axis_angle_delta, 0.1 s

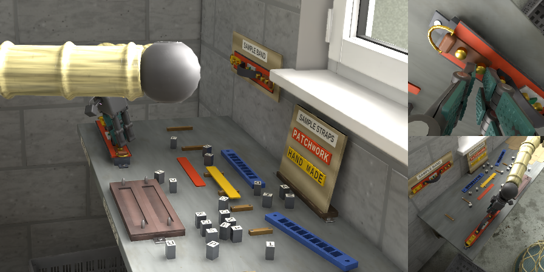R 590 7 56, 33 9 -94, -25 97 0, 13. Camera 88 -1552 612, 41 86 -32, 91 -42 4

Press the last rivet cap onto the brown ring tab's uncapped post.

position: 0.0 0.0 -0.2; gripper: 0.0
